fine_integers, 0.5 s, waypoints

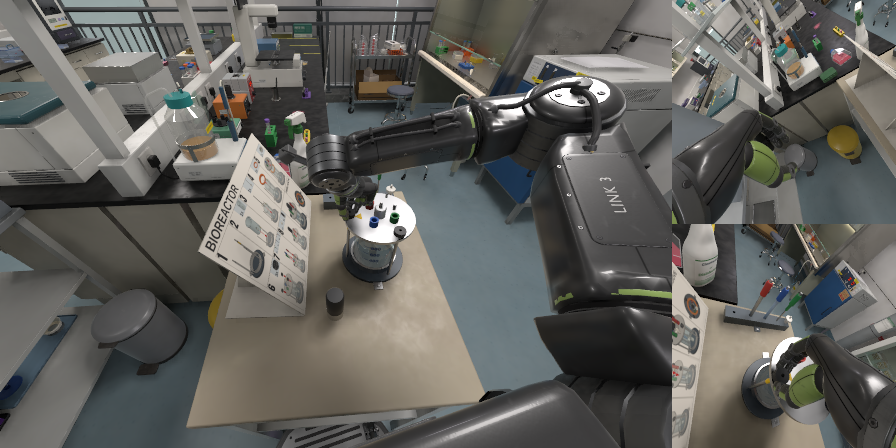R 497 -156 188, 0 0 -100, 69 -72 0, 18, tips 14 32 123, 23 64 124, 6 65 125, -10 43 56, -22 42 51. L 424 387 425, 0 1 -100, -100 0 0, 32, tips 15 -23 124, 21 -71 125, 4 -70 125, -12 -71 121, -27 -72 109. Base. Head -15 46. Camera 102 -19 581, 67 -18 -72, -26 -97 0
49718,-15612,18780,29112,11743,34,1764,1401,3183,12340,2309,6381,12442,593,6513,12479,-1017,4258,5553,-2202,4169,5050,42399,38676,42504,-22123,22181,122,3195,1494,-2332,12408,2069,-7053,12548,405,-7002,12500,-1224,-7069,12111,-2726,-7246,10893,0,0,0,-2602,8034

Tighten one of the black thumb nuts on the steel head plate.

49606,-15754,18880,29783,9903,49,261,2225,6335,10913,2171,4929,11944,526,4804,11772,-1052,4205,5606,-2165,4167,5041,42379,38680,42502,-22128,22183,121,3204,1552,-2371,12403,2066,-7057,12546,402,-7006,12496,-1225,-7073,12108,-2733,-7260,10894,75,55,-2,-2573,8034
